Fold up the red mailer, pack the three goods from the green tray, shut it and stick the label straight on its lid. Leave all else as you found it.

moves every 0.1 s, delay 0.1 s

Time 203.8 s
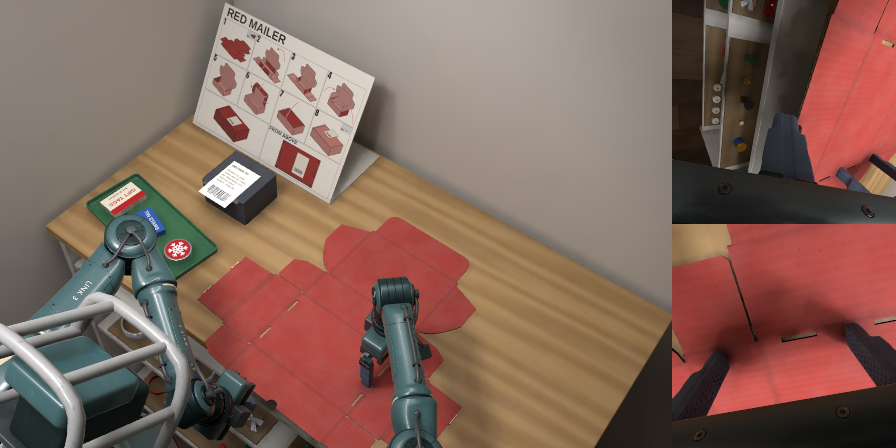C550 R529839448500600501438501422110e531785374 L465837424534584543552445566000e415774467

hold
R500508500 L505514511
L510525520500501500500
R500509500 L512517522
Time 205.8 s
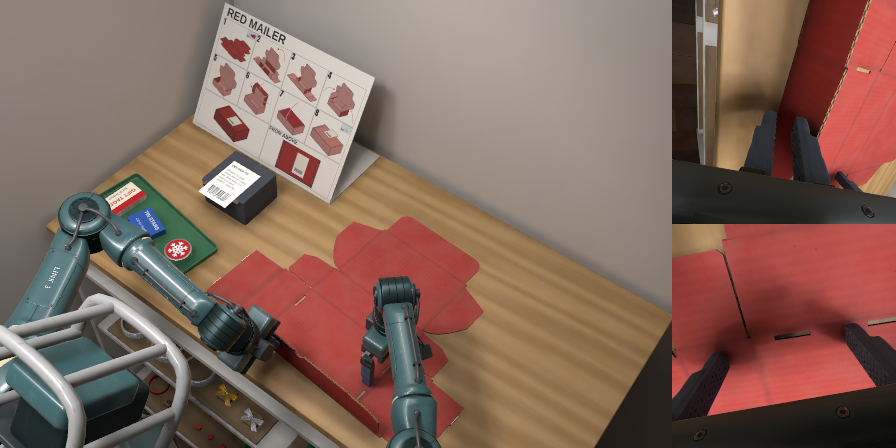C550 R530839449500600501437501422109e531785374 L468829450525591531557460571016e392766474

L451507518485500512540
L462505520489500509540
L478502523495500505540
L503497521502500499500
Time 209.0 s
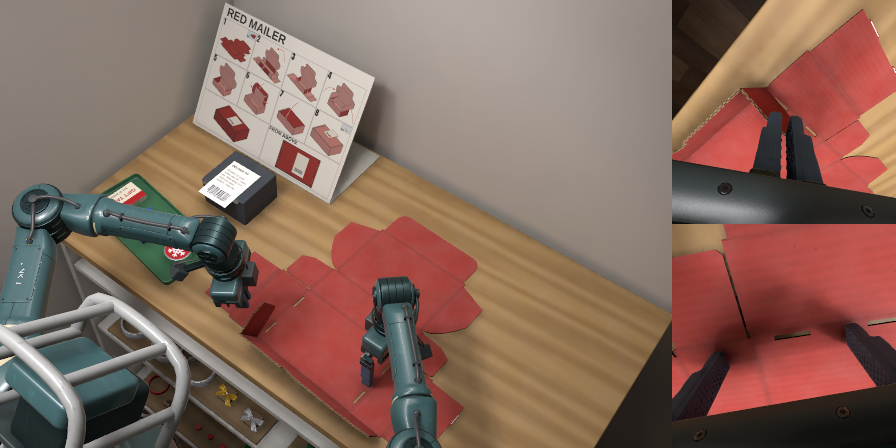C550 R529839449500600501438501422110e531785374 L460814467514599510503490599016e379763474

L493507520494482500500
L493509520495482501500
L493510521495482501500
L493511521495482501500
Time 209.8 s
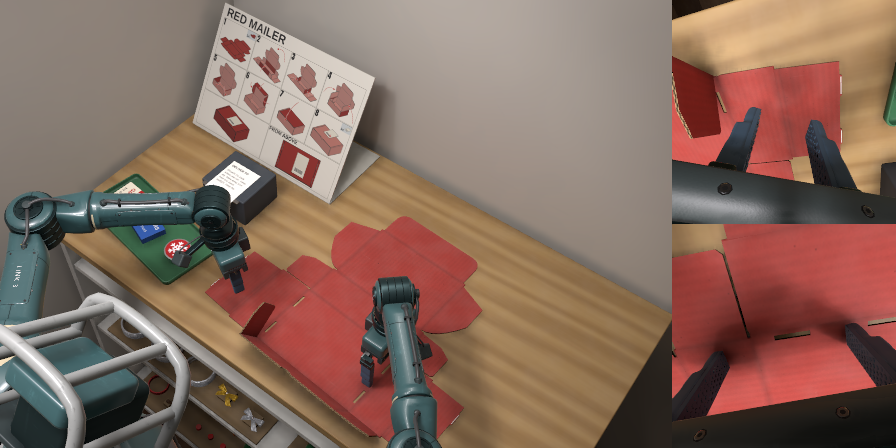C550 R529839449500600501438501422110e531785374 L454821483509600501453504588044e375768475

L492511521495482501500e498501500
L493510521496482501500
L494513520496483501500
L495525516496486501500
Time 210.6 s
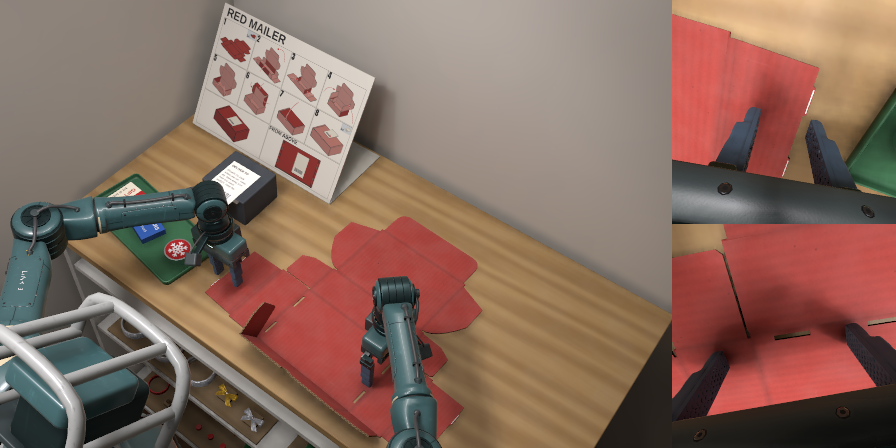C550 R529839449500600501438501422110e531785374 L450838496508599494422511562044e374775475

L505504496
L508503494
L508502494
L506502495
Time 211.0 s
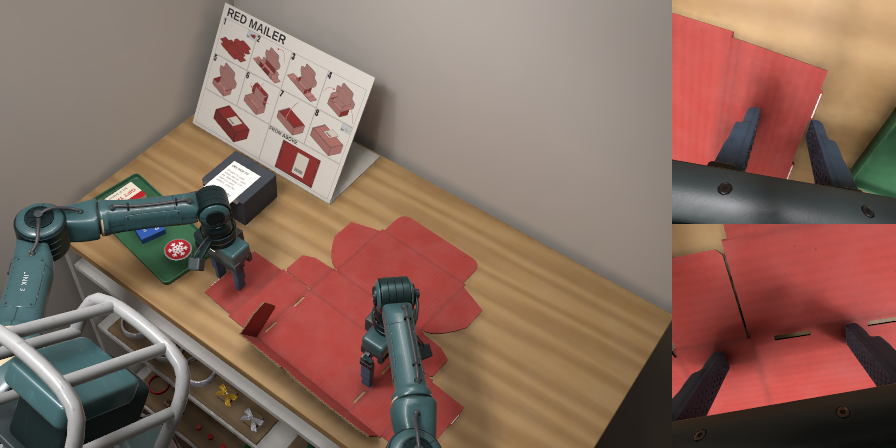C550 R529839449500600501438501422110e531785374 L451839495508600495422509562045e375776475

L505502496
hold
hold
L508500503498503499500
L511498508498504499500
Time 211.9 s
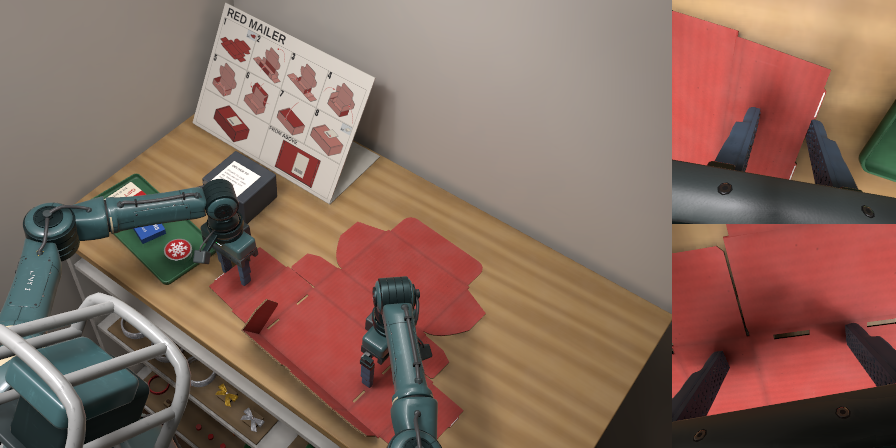C550 R529839449501600501437501422110e531785374 L454837497507600493424510565044e379776475

L510481494
L513479491
L516480488
L518482486
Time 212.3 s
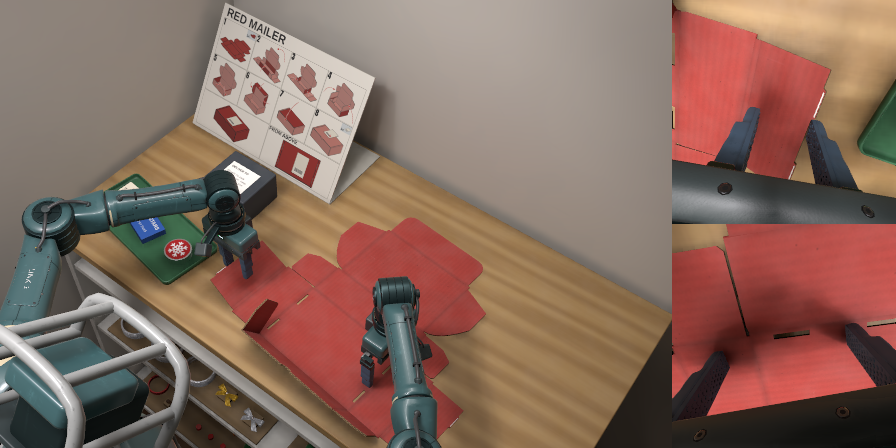C550 R529839449501600500437501422110e531785374 L457828495508600494424510565044e382771475

L517485486
L517486486
L509486494
L500486505
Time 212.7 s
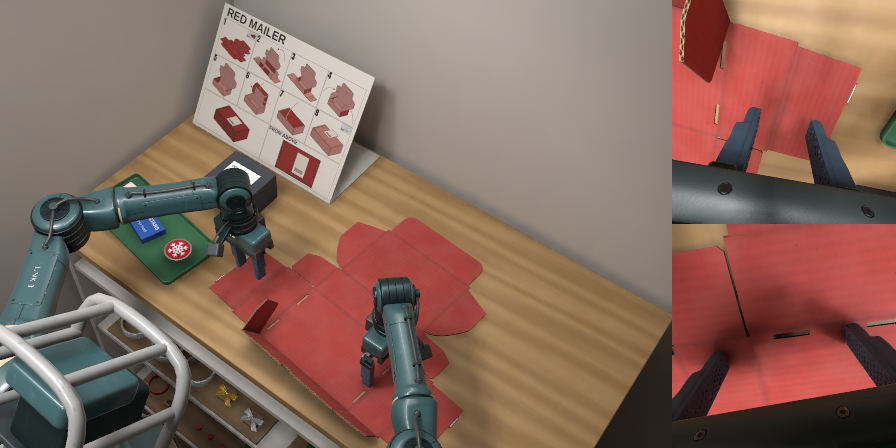C550 R529839449500600501437501422110e531785374 L464821489508599493425511565044e386769475

L506492520
L520501529e531498496
L532511528
L536517523
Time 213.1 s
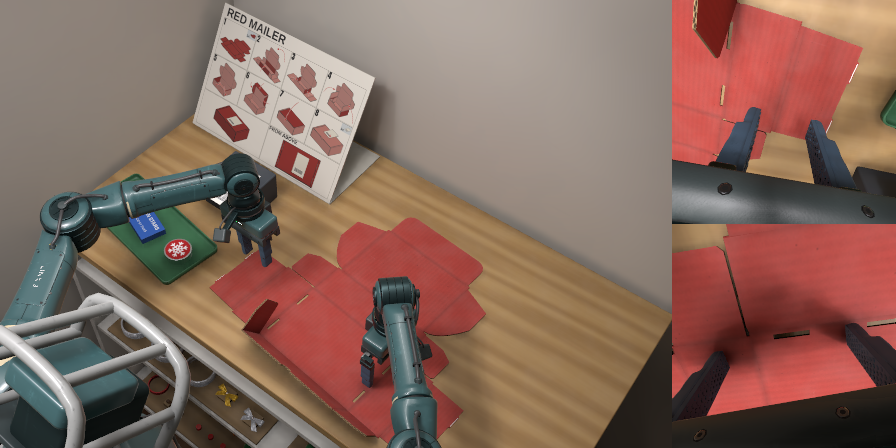C550 R529839449501600500437501422110e531785374 L469819498508599493425511565044e397768473

L534521518
L530521515500500500500
L524525511
L515535506
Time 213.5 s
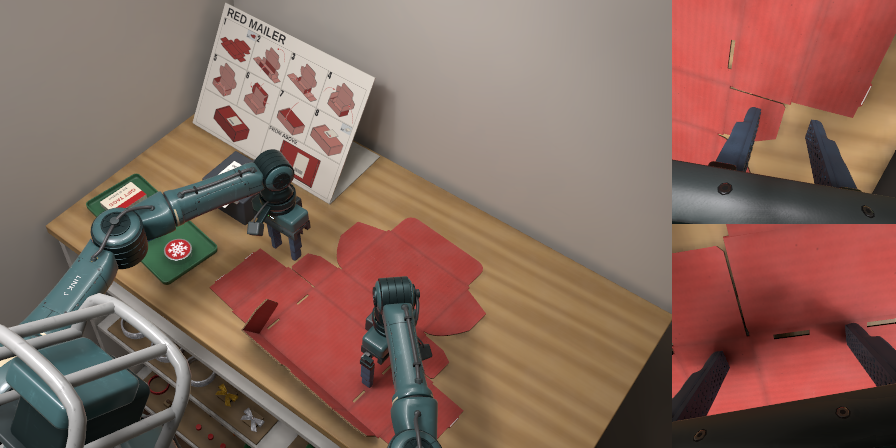C550 R529839449501600500437501422110e531785374 L481826505508599493425511565044e414772468

L506537504
L502528502
L502515500
L505506497
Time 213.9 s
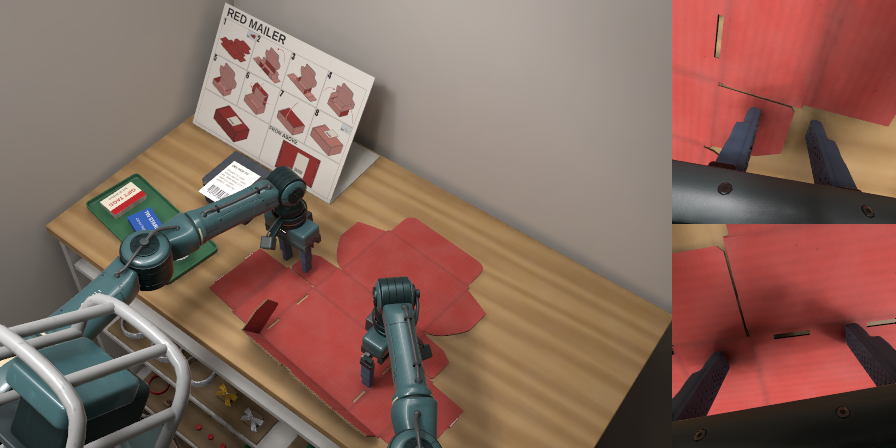C550 R529839449500600501437501422110e531785374 L485838506508599493425511565044e422780463

L507506495
L509506493
L510506492
L508506494498501499500
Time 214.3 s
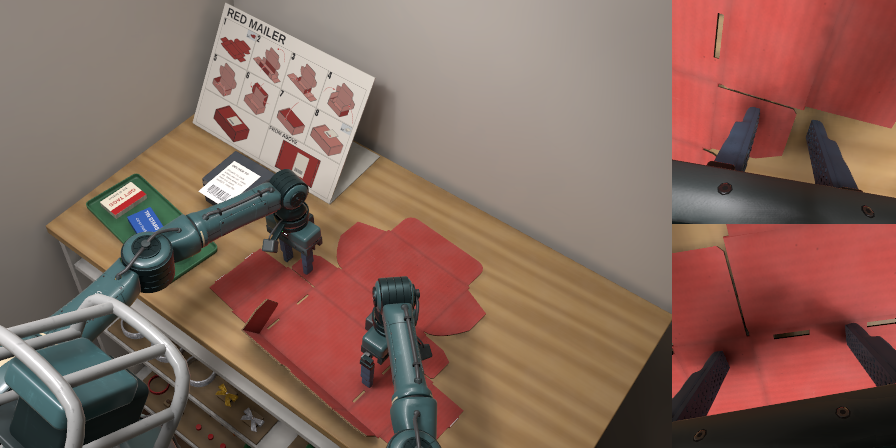C550 R529839449501600500437501422110e531785374 L486839506507600495424509565045e423780462

hold
hold
L498504498498503498500
L492502500498504498500
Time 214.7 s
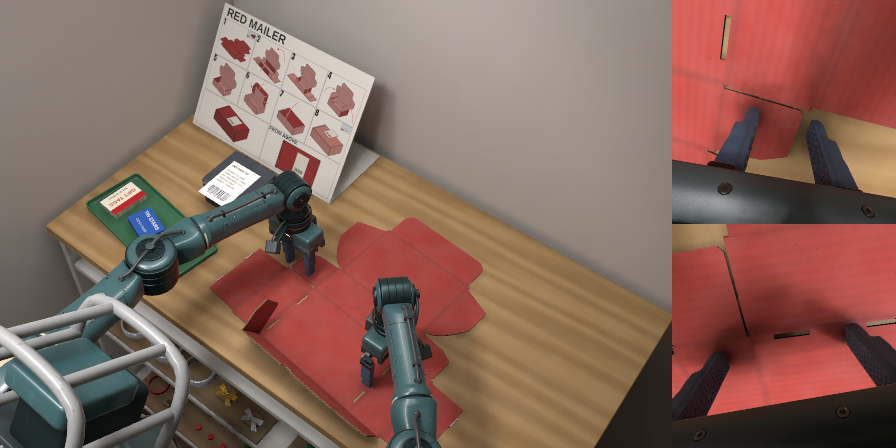C550 R529839449501600500437501422110e531785374 L486839505506600495424508565045e425780461

L487502497e473496517
L485502493499498500500
L485502490499494500500
L484501489499493500500
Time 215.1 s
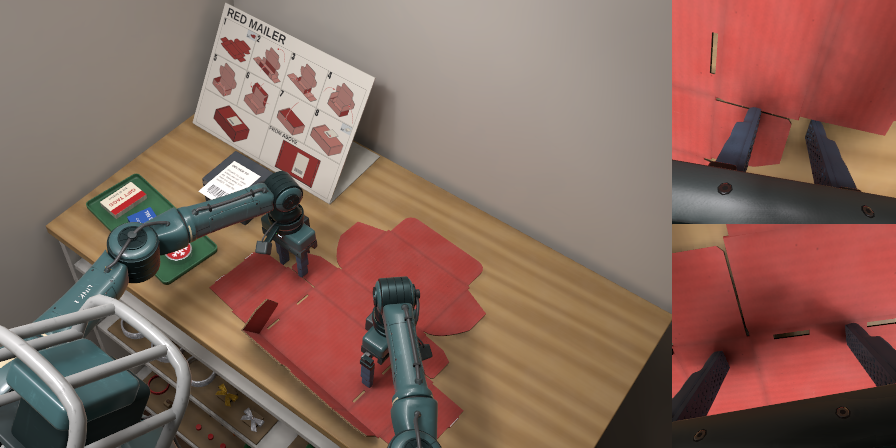C550 R529839449500600501438501422110e531786374 L481839503508600494425510566043e411778469

L475495492
L465489496
R501510499 L457489496
L454495493
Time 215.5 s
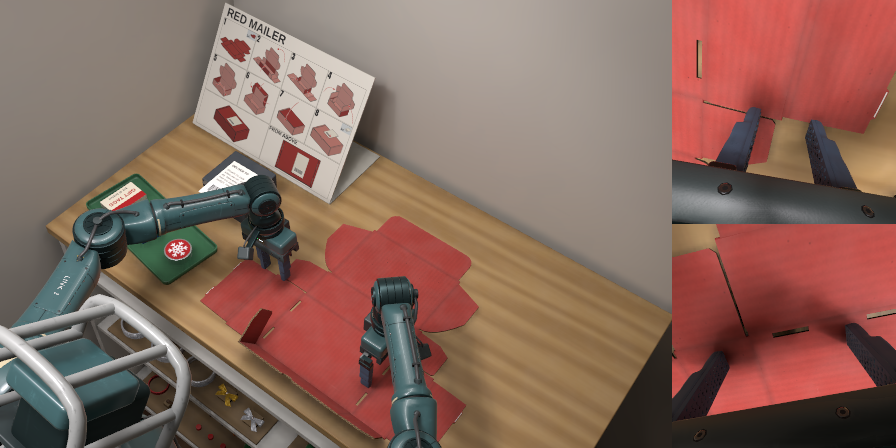C550 R529839449500600501439501421110e531786374 L471836500508599494422510562044e398776473

R501511499 L455502492500500500500
L461507493e457499501
L478512496e478501500
L494514499e495503500
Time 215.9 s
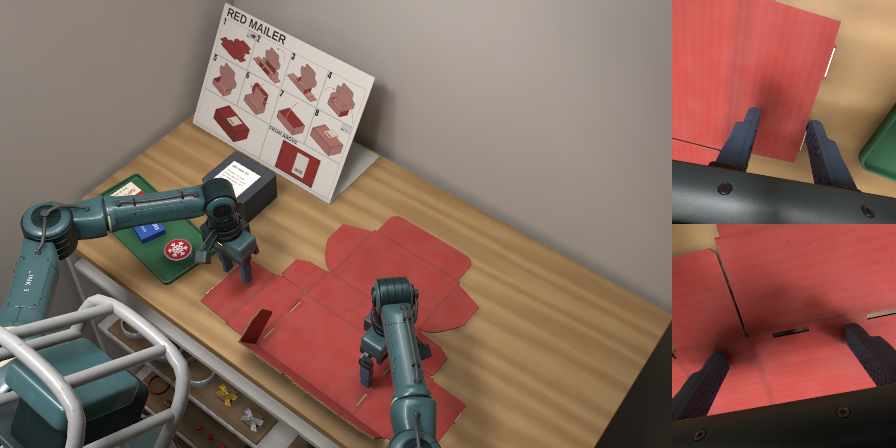C550 R529839449500600501439501421110e531785374 L451837496509599494422511562044e375775475

L502510498
L506504496
L508504494
L510504493
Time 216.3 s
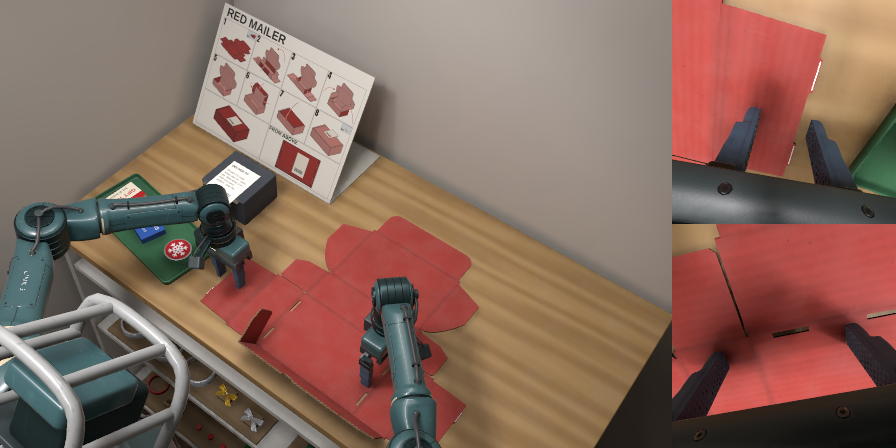C550 R529839449500600501439501421110e531785374 L451839496508600495422509562044e376775475

hold
L505504497
hold
hold
L504502498
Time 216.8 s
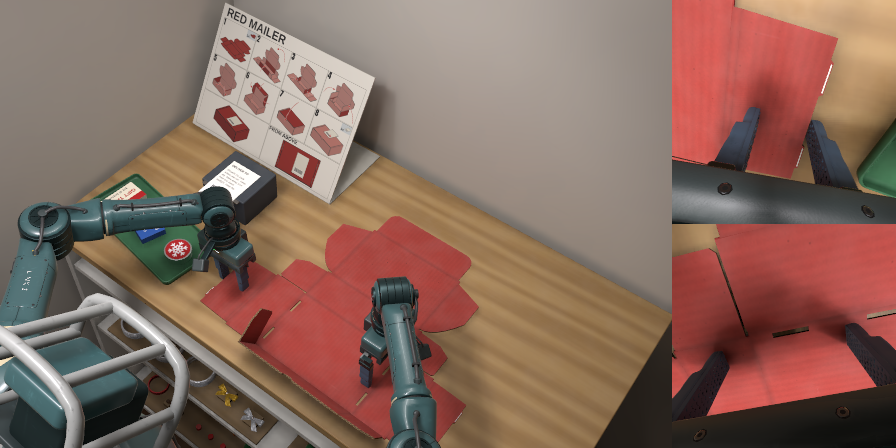C550 R529839449500600501439501421110e531785374 L453839495507600495422509562044e377775475

L503499498
L503495498
L504490498
L505486497
L507484496
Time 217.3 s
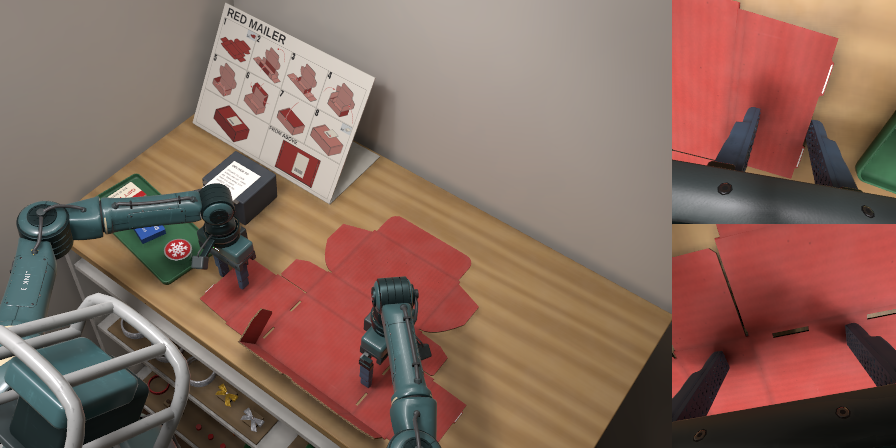C550 R529839449500600501439501421110e531785374 L453835494508600494422510562044e377774475

L509482494
L512480492499500499500
L516480489
L519482487
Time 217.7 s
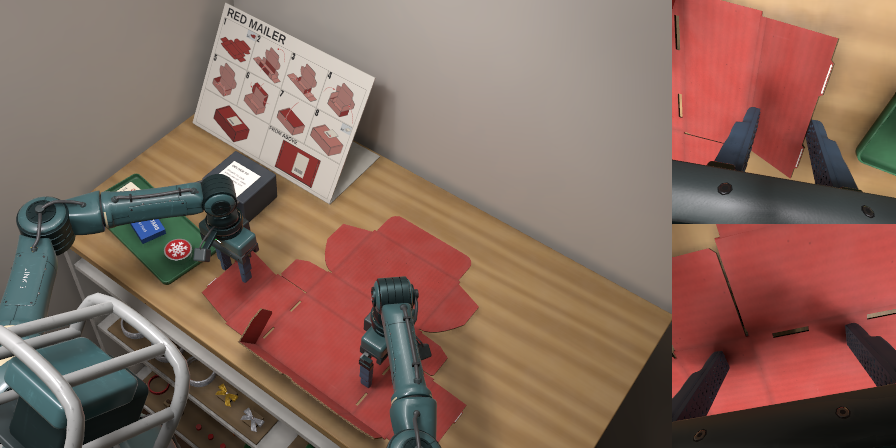C550 R529839449500600501439501421110e531785374 L456827492508600495422509561045e379771475

L521486485
L521489485e516492499
L512489492
R501511499499501500500 L504488503
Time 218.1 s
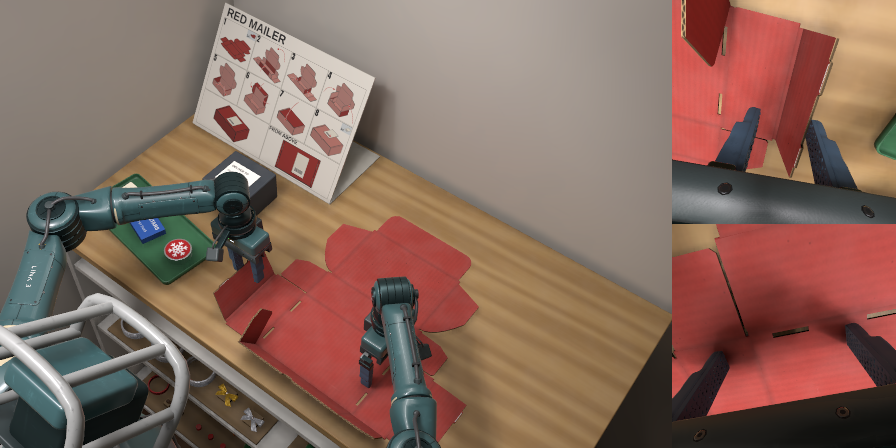C550 R529839449500600501439501421110e531785374 L463821487508600494422510562044e384768475

L510495520
L525506531
L538517531
L541524525
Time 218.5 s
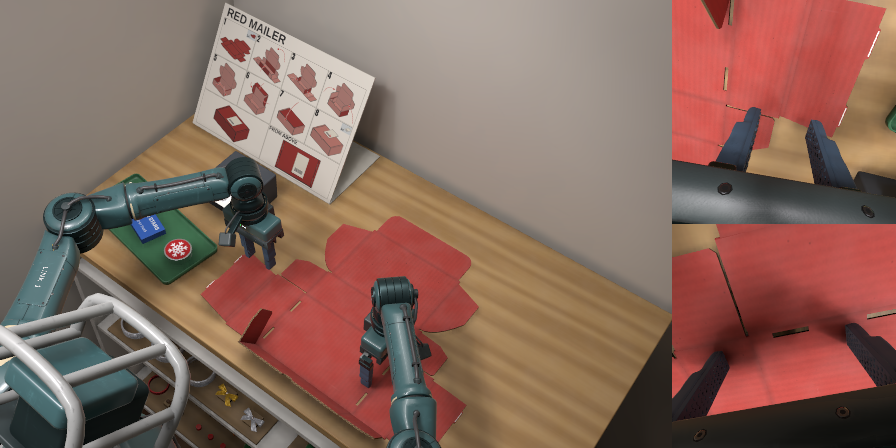C550 R529839449500600501439501421110e531785374 L471822497509599493422511561044e397769473

L533536517500500500500
L522544511
L511537506e516515493
L505524502
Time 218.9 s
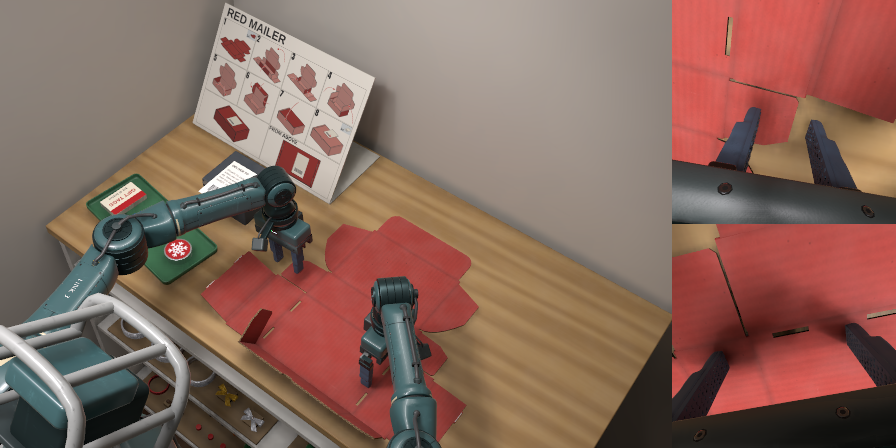C550 R529839449500600501439501421110e531785374 L481837502509599493422511561044e412777469

L504512499
L506506497
L508504495
L509504493
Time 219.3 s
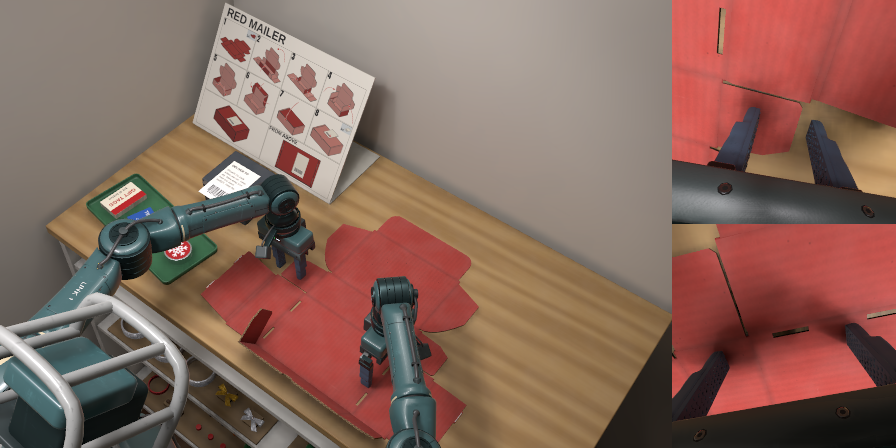C550 R529839449500600501439501421110e531785374 L482839502508600494422510561044e413778468

L507504495499500500500
hold
hold
hold
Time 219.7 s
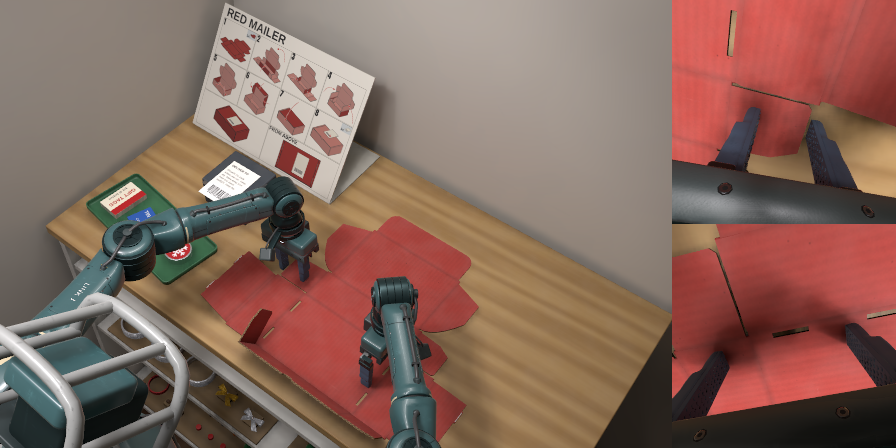C550 R529839449500600501439501421110e531785374 L483839501507600495421509561044e414778467

L504503497
L505502497
L504501498
L503499498
L503494498
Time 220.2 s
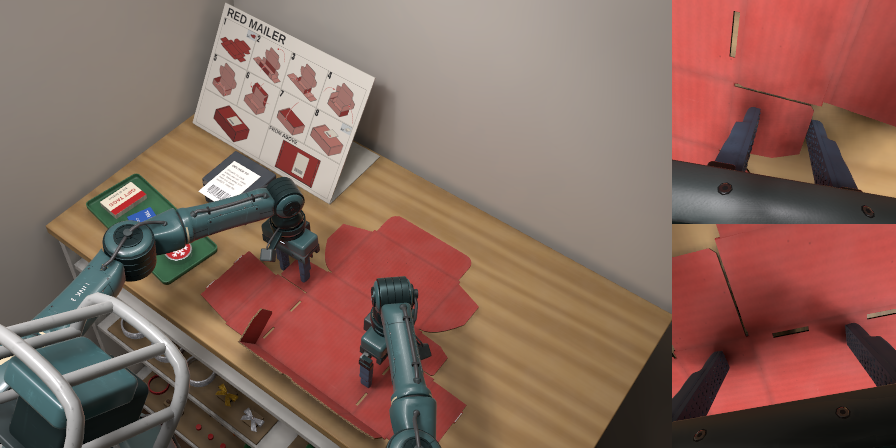C550 R529839449500600501439501421110e531785374 L484839501507600494421509561044e414778467

L504490498
L505486497
L507483495
L510480493
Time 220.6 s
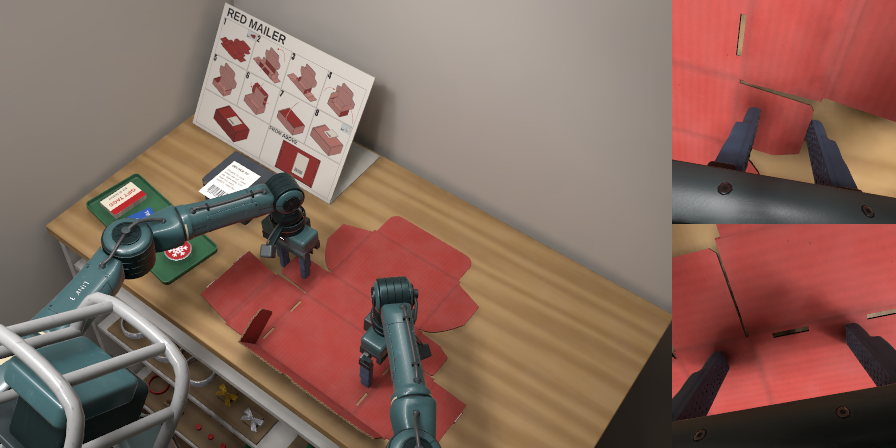C550 R529839449500600501439501421110e531785374 L484834500508600494421510561044e414775467

L514480490
L518481487
L522484484
L524490482
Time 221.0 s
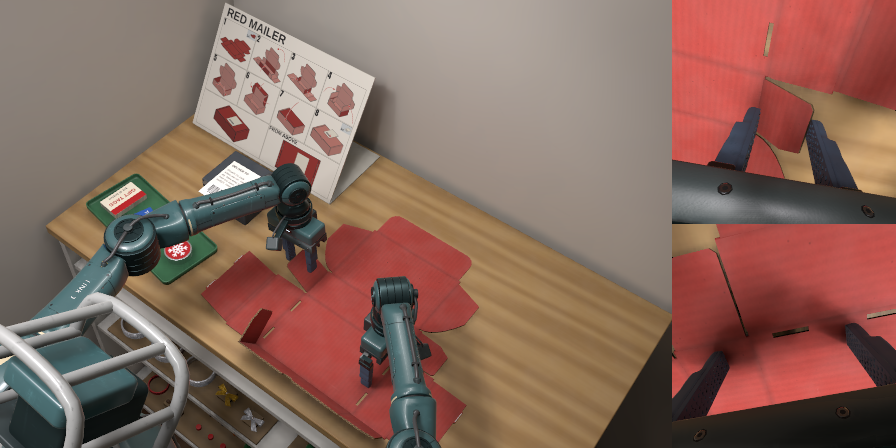C550 R529839449500600501438501421110e531785374 L489825497508600494421509561044e419771465

L527497480
L527505480
L526514481499500499492
L522523485
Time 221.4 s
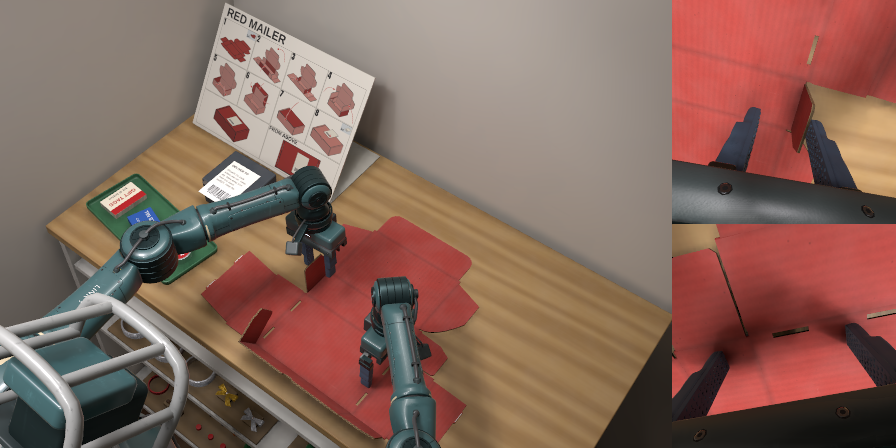C550 R529839449500600501438501421110e530785374 L499821488508600495421509561042e429771458

L516529489499500500493
L509533495
L509528496
L507521496
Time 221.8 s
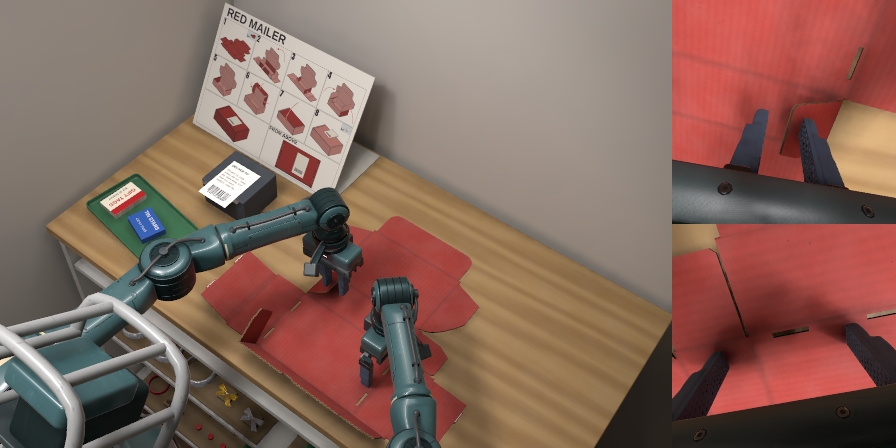C550 R529839449500600501438501421110e531785374 L505831484508599494421510561030e434777453

L505518497
L503511499
L501503499500500500540
L498497492500501500540e485491514
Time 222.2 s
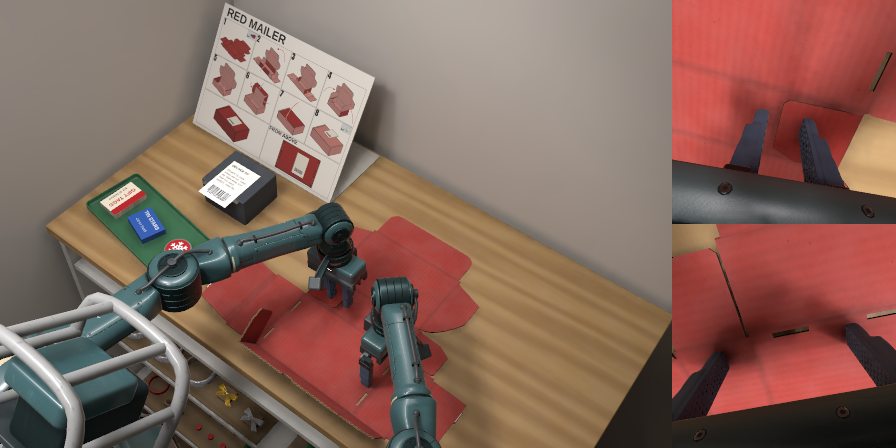C550 R529839449500600501438501421110e531785374 L507836483508599494421510561030e435779452

L493492483500501500540e475487524
L488490478500500501540
L487491476500499501540
L486497476501500502540
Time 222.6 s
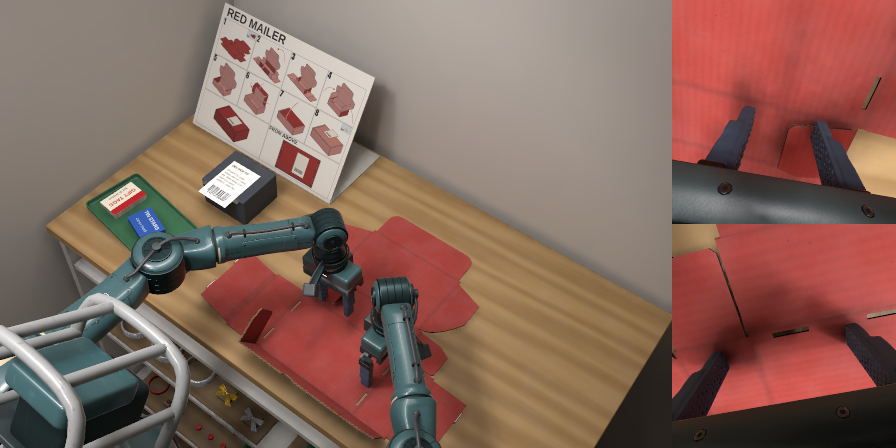C550 R529839449500600501438501421110e531785374 L503833475508600495422509561062e425774461

L486501477502500503540
L485503478502500504534
L484504478502500504500
L487507481502500503500
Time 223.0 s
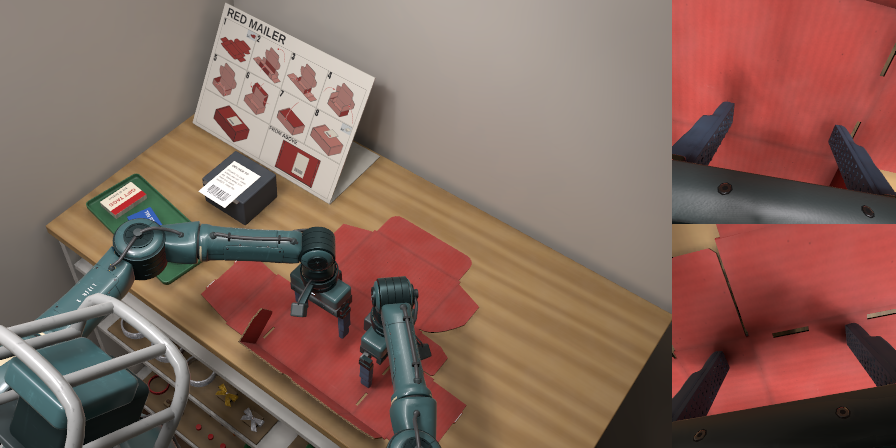C550 R529839449500600501438501421110e531785374 L497833465504600497421505561094e420773464

L490512486502500503500
L494518491
L499521497e502505499
L501517500e503506499
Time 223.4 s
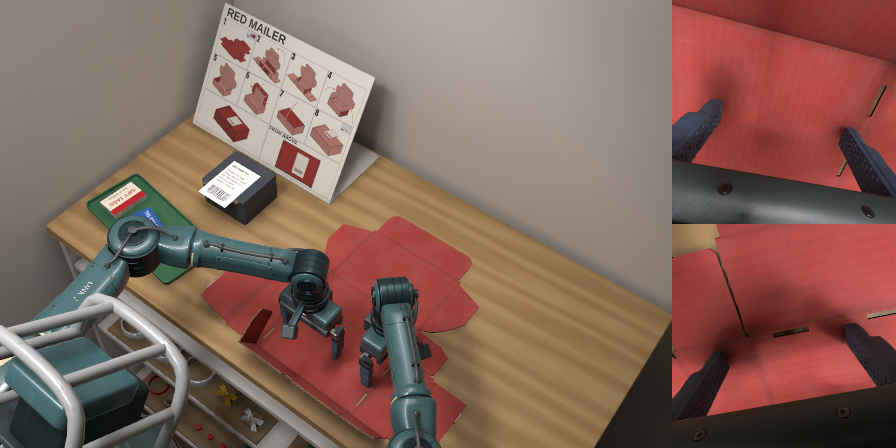C550 R529839449500600501438501421110e531785374 L492839459500600500421500561110e418774466

L501511501e500506500
Le499503500
hold
hold
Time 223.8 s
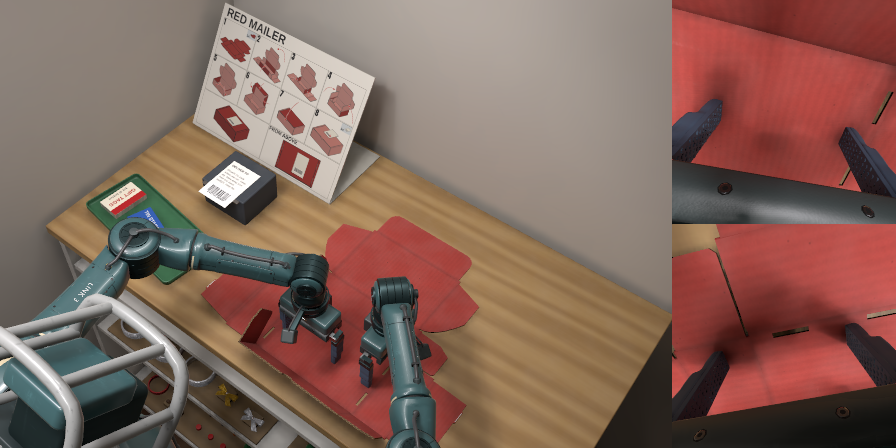C550 R529839449500600501438501421110e530785374 L492839459500600500421500561110e418773465

R501507499499500500460
R503489496499500500460
R505468492499500501460
R503455484500500501460
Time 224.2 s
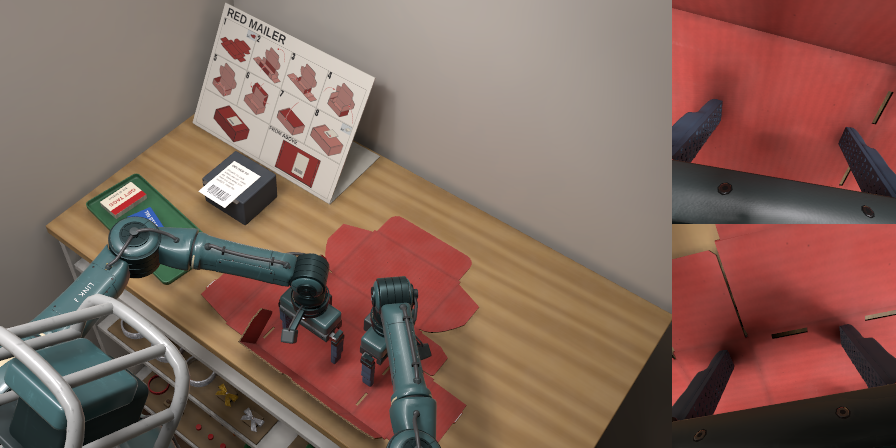C550 R529836447500600500439500421091e532783373 L492839459500600500421500561110e418773465

R498460474500500500460e517481476
R493473463500500500460e520488468
R489483455500500500460e521494460
R486489451500500500460
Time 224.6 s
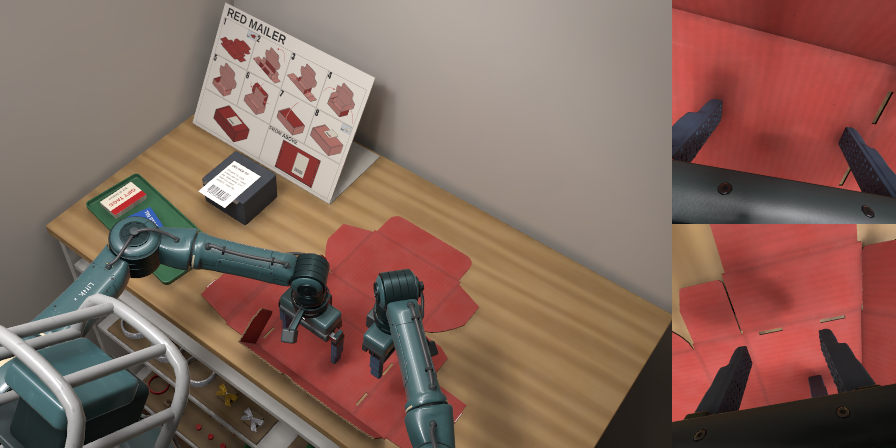C550 R527820434500600501439501421055e540777360 L492839459500600500421500561110e418773465

R484492451501500499465
R481497453502500498500
R478501455504500497500
R476504457505500496500
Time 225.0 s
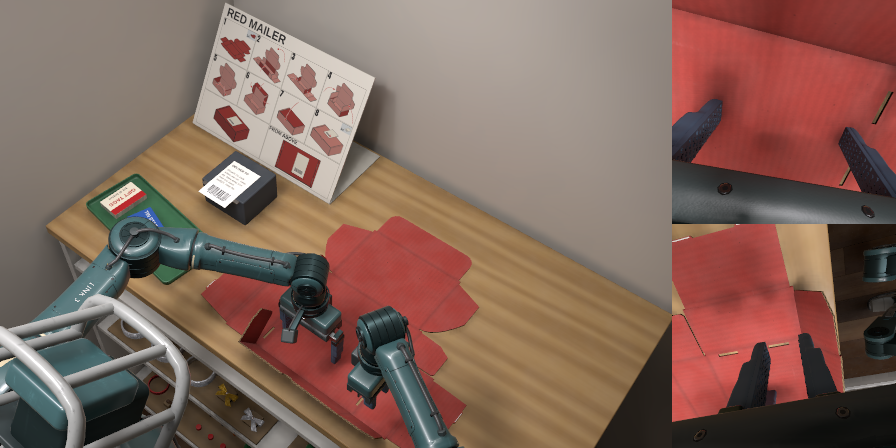C550 R520817413504600505439506421019e546778342 L492839459500600500421500561110e418773465

R478510460504500496500
R487527475503500498500
R497541494502500499540
R509535513503500498540e499512499
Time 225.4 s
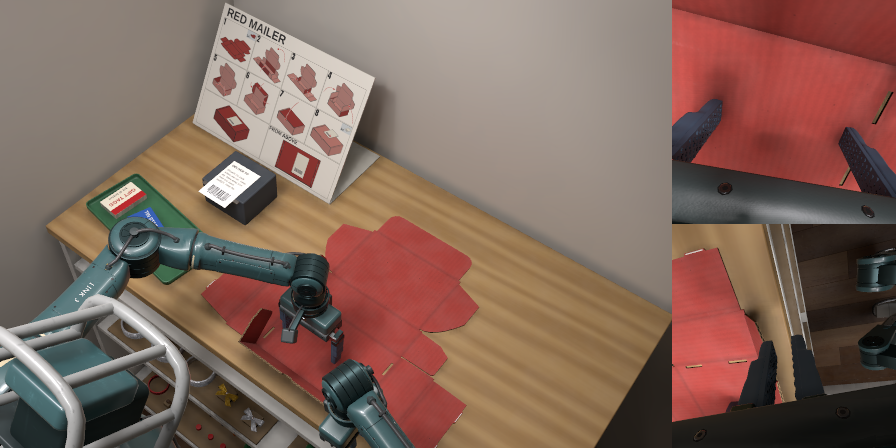C550 R512824400509599512439515422016e547783332 L492839459500600500421500561110e418773465

R516518526507500495538
R512504534510500492500
R502497536512500490500
R490495535514500489500
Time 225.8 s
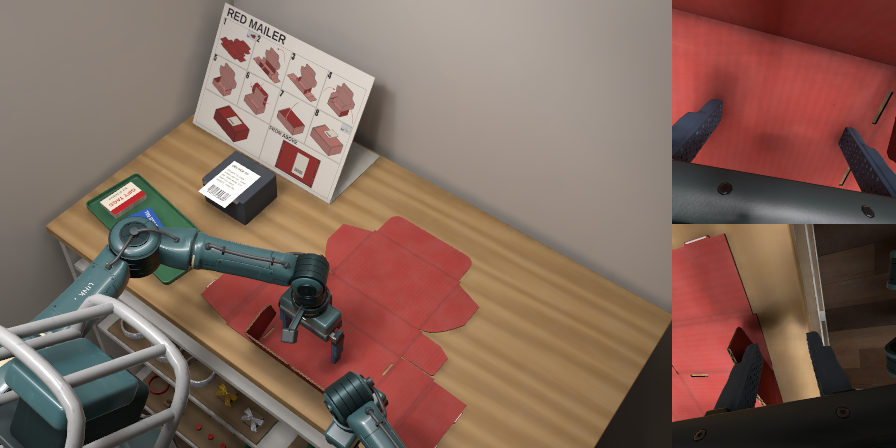C550 R517831409516597520440526424047e547784335 L492839459500600500421500561110e418773465

R482495532515500489486
R475497528513500490500
R472499524511500492475
R478502514507499495500
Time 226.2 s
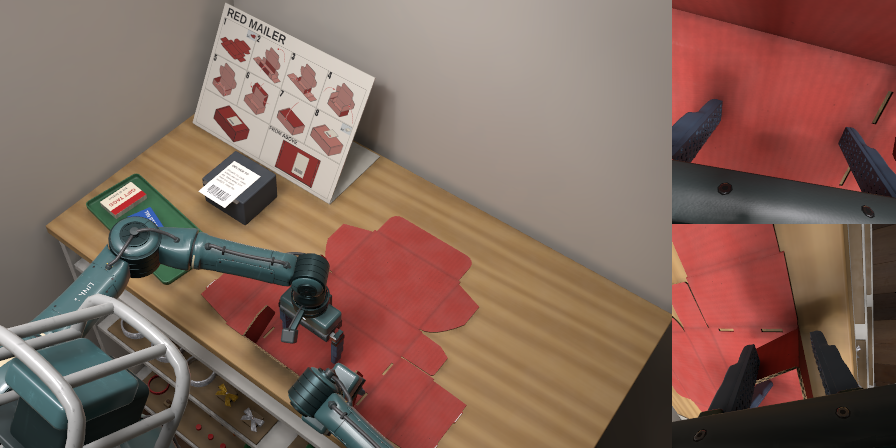C550 R508829423532585541447552433040e543787351 L492839459500600500421500561110e418773465

R487505504502499498478
R494506499
R497505497500500501488
R499504497
